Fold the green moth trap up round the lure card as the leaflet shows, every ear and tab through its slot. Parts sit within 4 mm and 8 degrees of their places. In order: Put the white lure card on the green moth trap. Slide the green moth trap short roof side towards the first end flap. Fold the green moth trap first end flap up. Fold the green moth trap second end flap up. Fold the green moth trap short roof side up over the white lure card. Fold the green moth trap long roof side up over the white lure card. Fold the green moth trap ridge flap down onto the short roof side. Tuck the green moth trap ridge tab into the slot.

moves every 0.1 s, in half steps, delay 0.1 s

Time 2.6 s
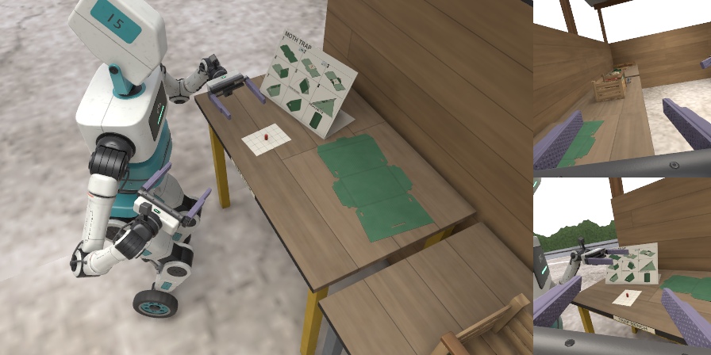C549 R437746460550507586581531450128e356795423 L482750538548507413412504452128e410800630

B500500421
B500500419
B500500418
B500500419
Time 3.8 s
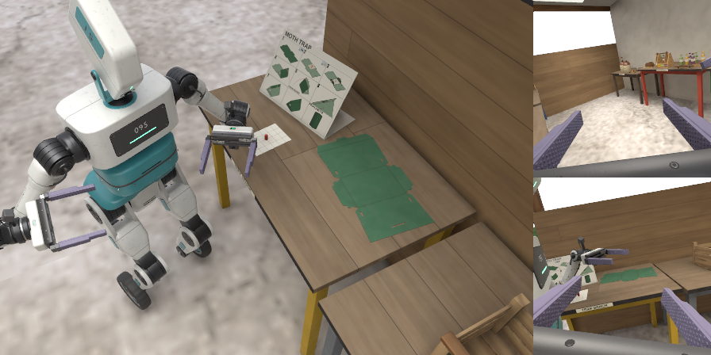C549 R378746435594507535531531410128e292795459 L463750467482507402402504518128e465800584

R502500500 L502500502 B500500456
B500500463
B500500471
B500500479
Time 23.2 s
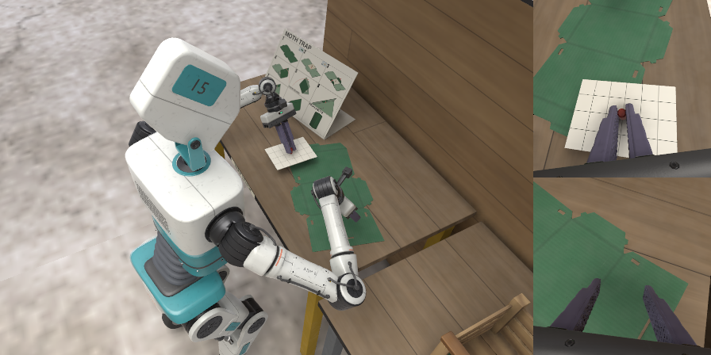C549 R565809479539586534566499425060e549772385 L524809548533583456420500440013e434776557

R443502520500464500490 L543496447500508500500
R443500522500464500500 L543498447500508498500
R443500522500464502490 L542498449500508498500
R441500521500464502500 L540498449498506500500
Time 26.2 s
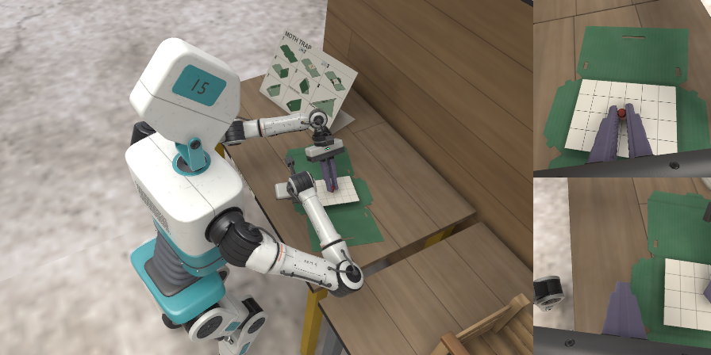C549 R517810495492587549599500517000e549774396 L557815505523583449409500459013e468767532

L500526500
L502524502
L500524500
L500526500
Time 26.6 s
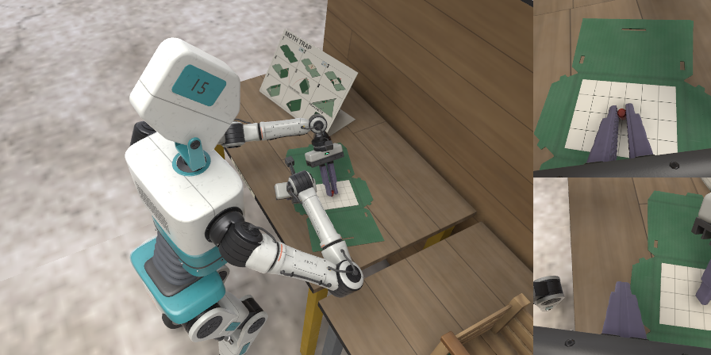C549 R517809495492587549599500517000e549774396 L558818505523583449409501460013e468768532

L498528500
hold
hold
R502524498 L498522502
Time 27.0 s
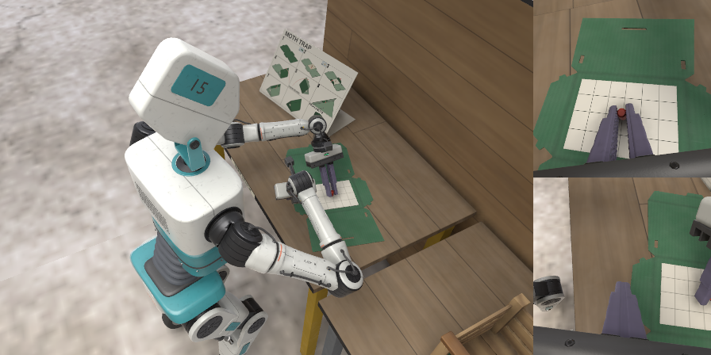C549 R517809495492587549599500517000e549774396 L558819504523582448409501459013e467768531

R505546495
R503546494 L498524502
R502536498 L498526502
R504528501 L498528502
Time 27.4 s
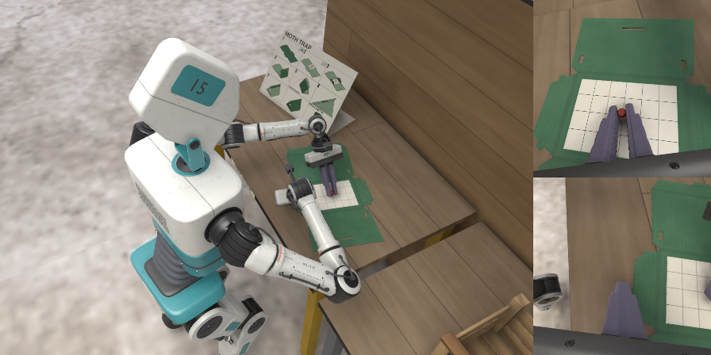C549 R517818494492587549599500517000e547777392 L558819504524582448409501460013e468768531

R502522500
R502512500
hold
hold
R510504502
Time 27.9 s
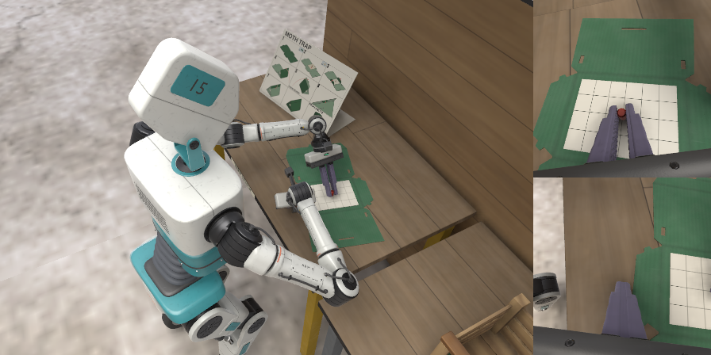C549 R517821494492586550599499517000e547778391 L558819504524582448408501460013e468768531

R516502503
R520502504
R517500505500500500500
R511498504
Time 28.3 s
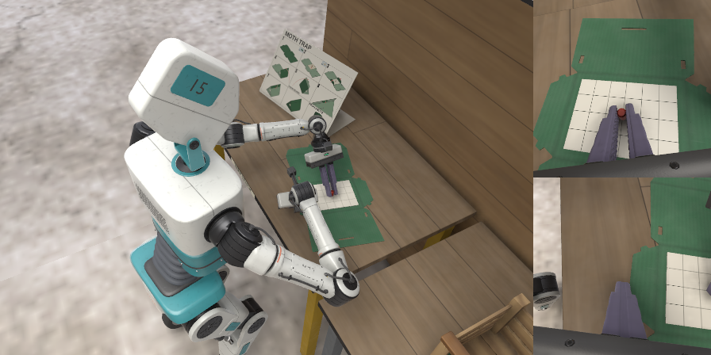C549 R519821495491587549598500517000e547777391 L558819504524582448408501460013e468768531

R509494504
R509486504
R509482504
R513478505
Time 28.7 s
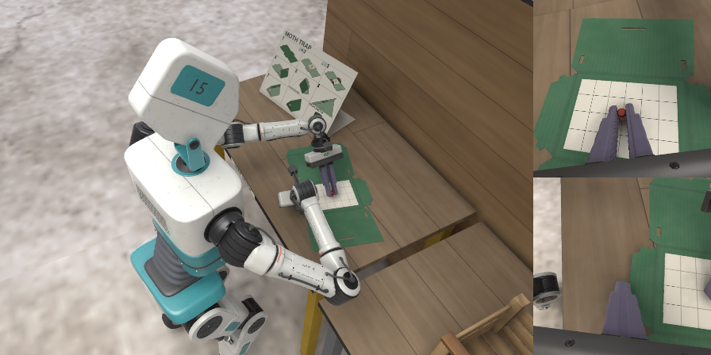C549 R520818495491587549598501517000e548776392 L558819504524582448408501460013e468768531

R515474505
R519474506
R523478506
R531486508
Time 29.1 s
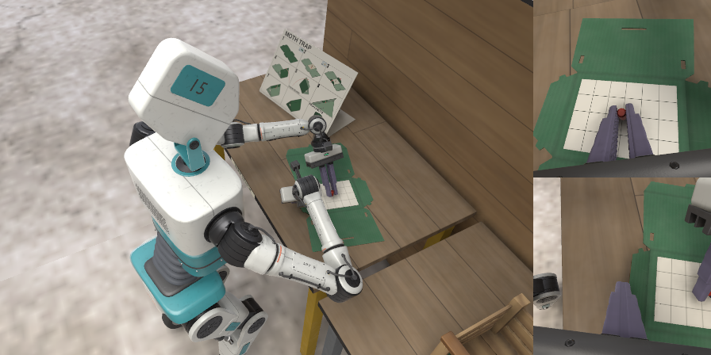C549 R522813495491587549598501517000e549774393 L558819504524582448408501460013e468768531

R541494510
R555506512
R559516511
R551520510
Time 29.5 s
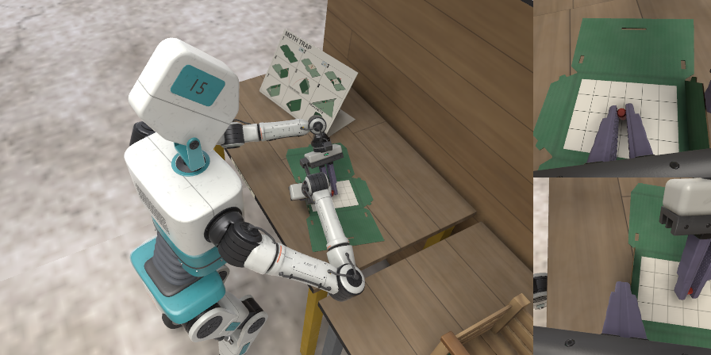C549 R532813497491587549599500517000e550772392 L558820504524582448409501460013e468768531

R543524508
R528526505
R516522503
hold
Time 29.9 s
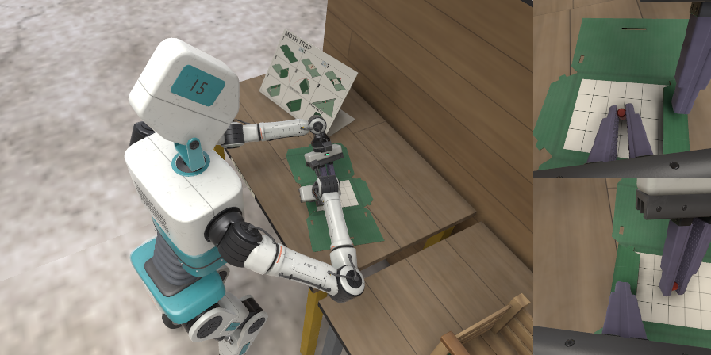C549 R538817498491586550598500517000e549773391 L558820504524582448409501460013e468768531

R504506501
hold
hold
hold
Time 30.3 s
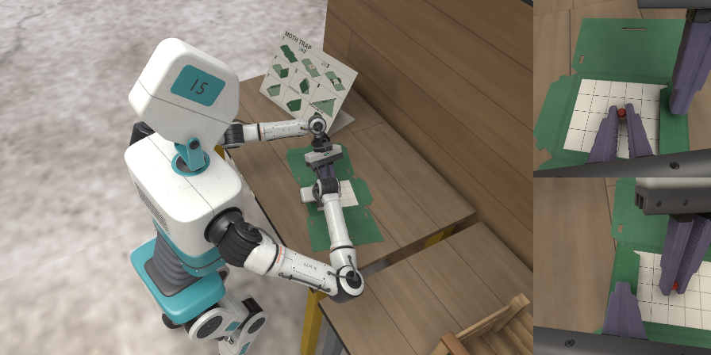C549 R538818498492586549599500517000e549773391 L558820504524582448408501460013e468768531

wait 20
R502500500
R498486500
R492470499
R484460497
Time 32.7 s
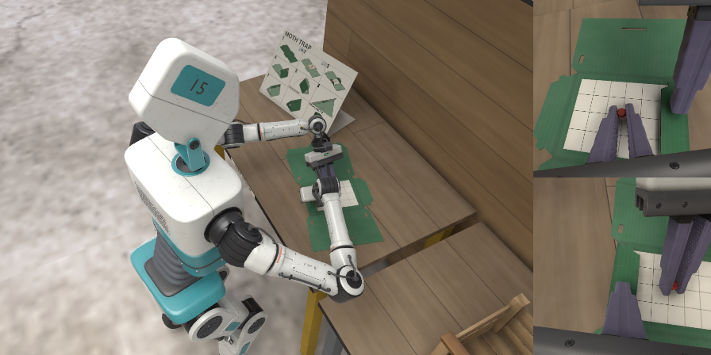C549 R537815498492587549599500517000e550772391 L558820504524582448408501460013e468768531

R474460495
R466466496
R462478495
R476490498
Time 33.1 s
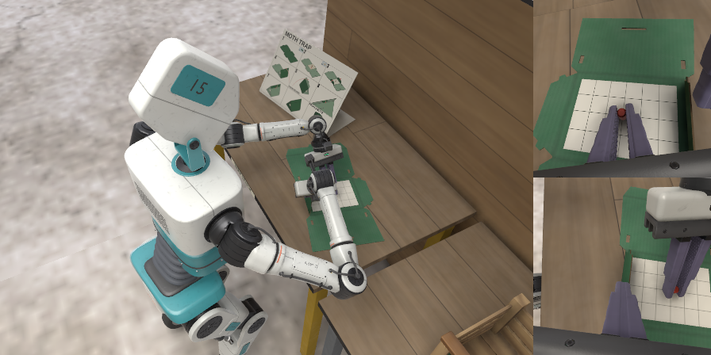C549 R531807497492587549599500517000e551770393 L558820504524582448408501460013e468768531

Re504492501
R502502500
hold
hold
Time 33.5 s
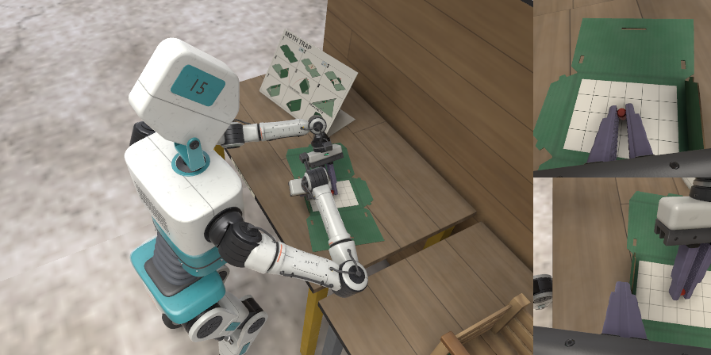C549 R529806496492587549599500517000e552769393 L558820504524582448408501460013e468768531

hold
R504504503
R506504503
hold
hold
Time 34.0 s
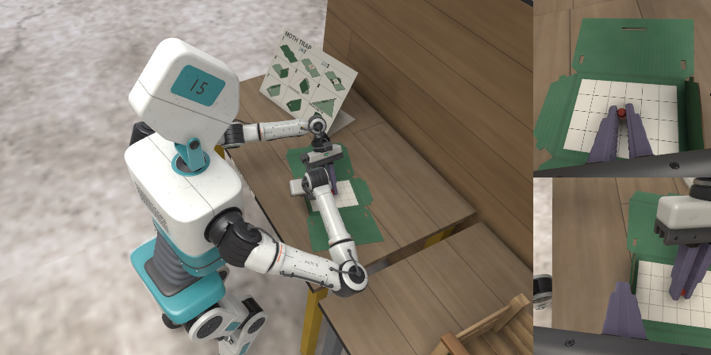C549 R529807497492587549599500517000e551769393 L558820504524582448408501460013e468768531

hold
R544500492
R584498485
R600498486
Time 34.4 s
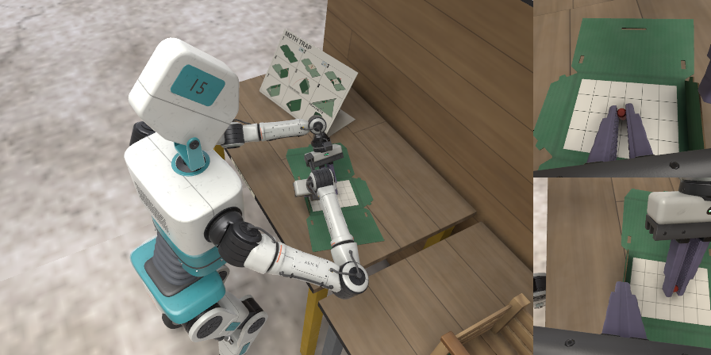C549 R538806495492587549599500517000e552768390 L558820504524582448408501460013e468768531

R601500493
R601502503
R599504513
R598506518
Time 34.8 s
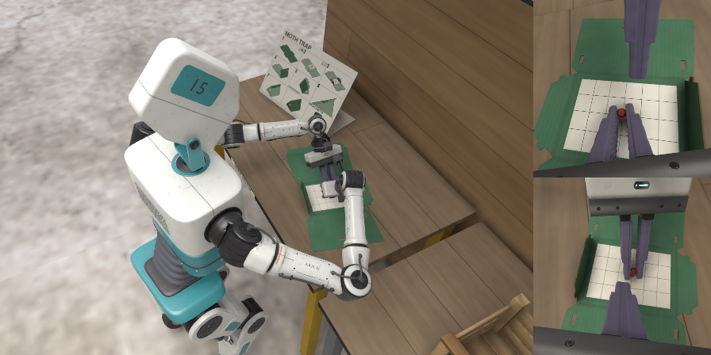C549 R559806495491587549598500517000e553765390 L558820504524582448408501460013e468768531

R598508522
R595514526
R594520532
R591528535
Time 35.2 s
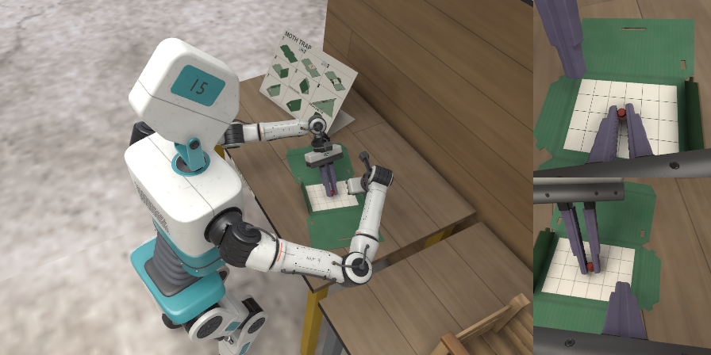C549 R580808500491586549598501518000e554763400 L558820504524582448409501460013e468768531

R586536539
R578540539
R567542535
R539540520
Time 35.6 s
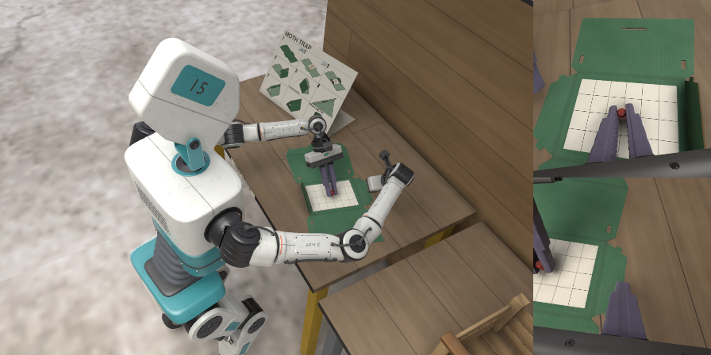C549 R596816508490586549598501518000e553760418 L558820504524582448409501460013e468768531

R515534509
R504524503
R500514500
R494506499
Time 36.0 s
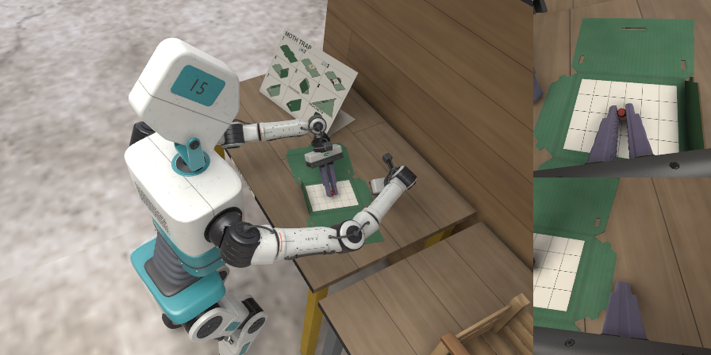C549 R598821508491586549599500517000e552761421 L558820504523582448409501460013e468768531

R490504498
R488504500
R492504499
R494500499
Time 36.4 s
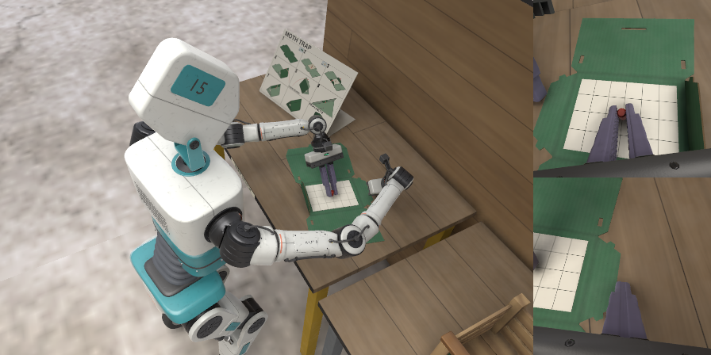C549 R596820508493586550599499517000e553763417 L558820504523582448408501460013e468768531

R494496499
R494492499 L498528502
R492488499
R490482498
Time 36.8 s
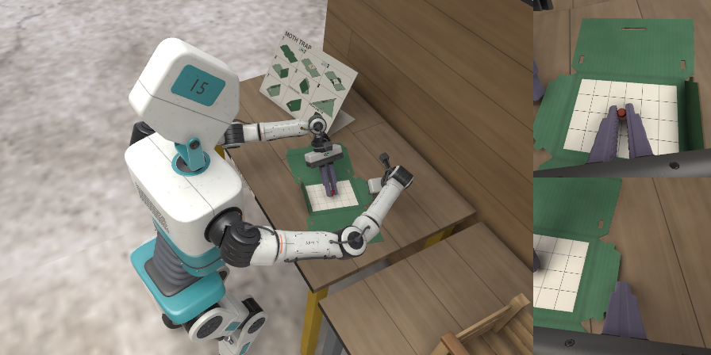C549 R596818508493586550599499517000e553762416 L558820504523582448408501460013e468768531

R486478497
R484478497
R480482496
R472490495
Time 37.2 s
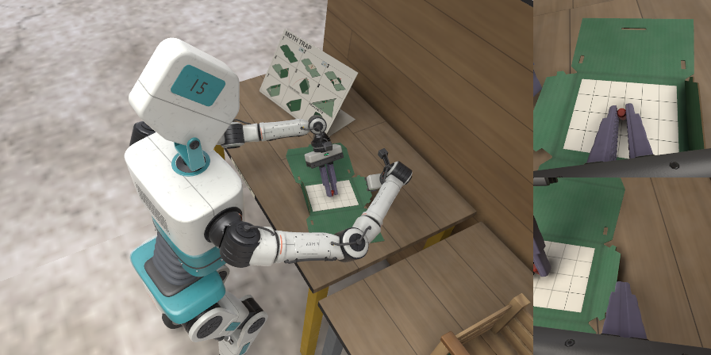C549 R593813508493586550599499517000e554761414 L558820504523582448408501460013e468768531

R465500493
R453512491
R445522492
R450522493
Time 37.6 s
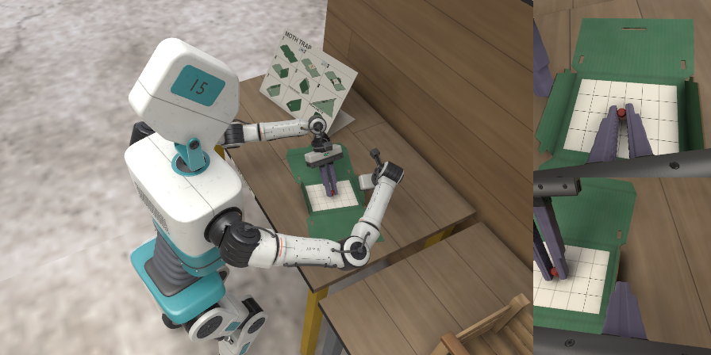C549 R584813506493586550599499517000e554764407 L558820504523582448408501460013e468768531

R461526493
R476528496
R488522498
R496514501
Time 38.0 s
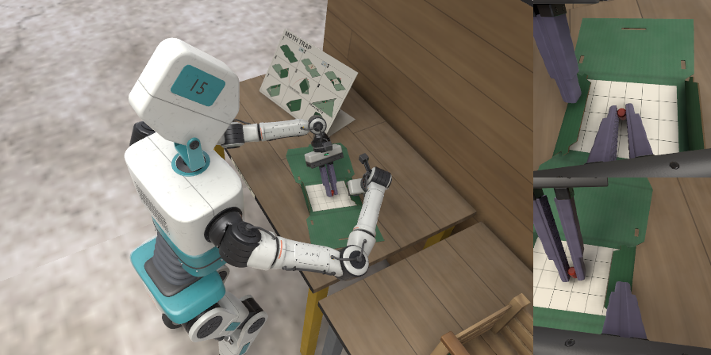C549 R578817505492586550599499517000e553767403 L558820504523582448408501460013e468768531

hold
hold
hold
hold
hold
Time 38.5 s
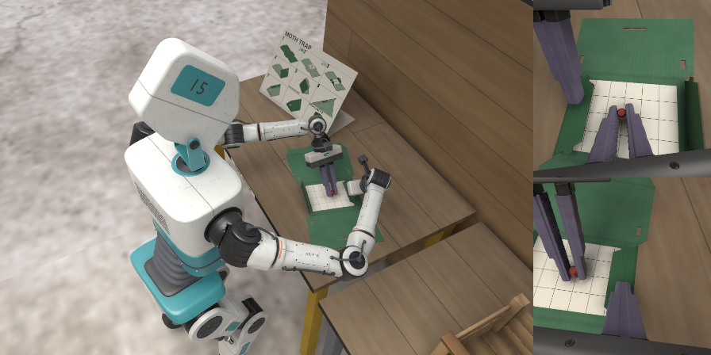C549 R577818505492587549599500517000e553767403 L558820504523582448408501460013e468768531

hold
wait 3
R502504500
hold
hold
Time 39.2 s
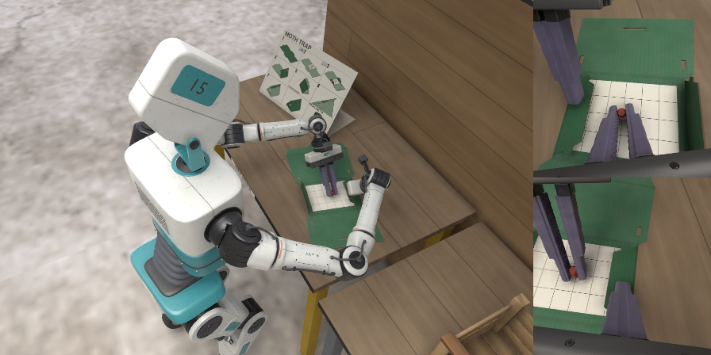C549 R577818505492586549599500517000e553767403 L558820504523582448408501460013e468768531

hold
hold
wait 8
R508488501
R514470503
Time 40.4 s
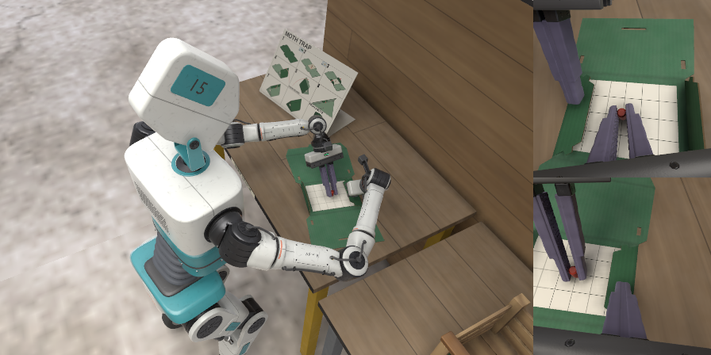C549 R577818505492587549599500517000e553767404 L558820504524582448408501460013e468768531

R521458506
R527458507
R537466507
R541478508
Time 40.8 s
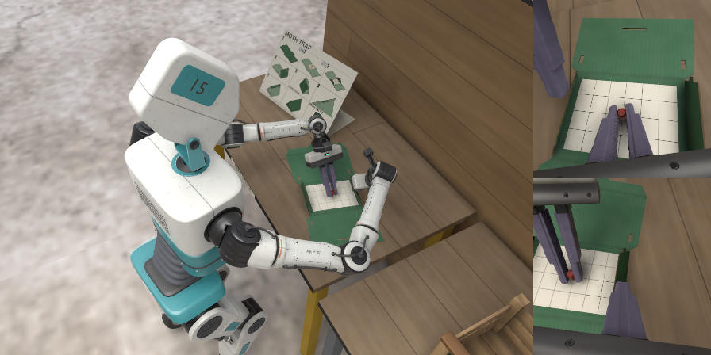C549 R582809506492587549599500517000e555762407 L558820504524582448408501460013e468768531

R528492505
hold
R504502501
hold
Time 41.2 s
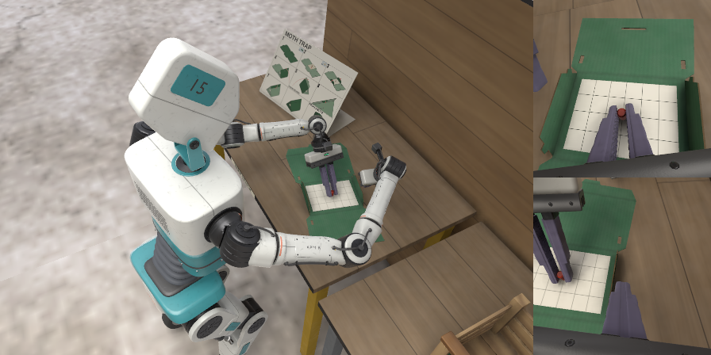C549 R587806506491587549599500517000e555760409 L558820504524582448408501460013e468768531

hold
R501504494500500500519
R501504460
R499502420500500500538
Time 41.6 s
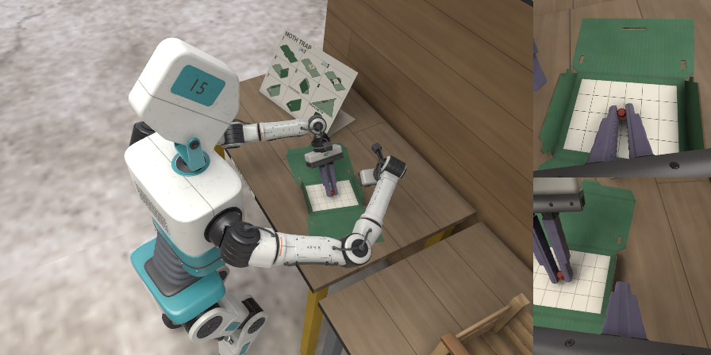C549 R586806505492587549599500517000e555761405 L558820504523582448408501460013e468768531

R494502403
R488506404498500502523
R481514405488500500500
R475522406478500498515
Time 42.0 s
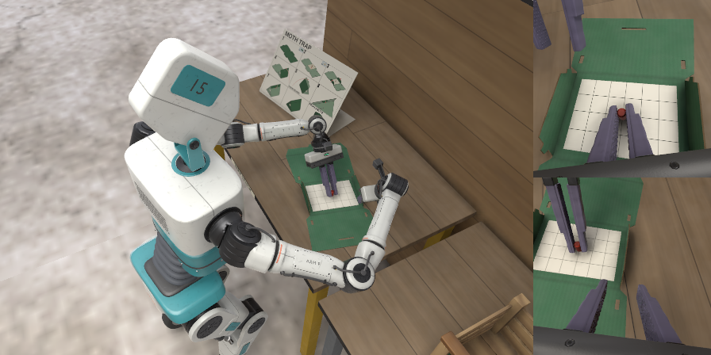C549 R584807484493587548599499516054e554761385 L558820504523582448408501460013e468768531

R467528406470500496500
R463530406468498498516
R461530405468498496500
R460530407468500496514
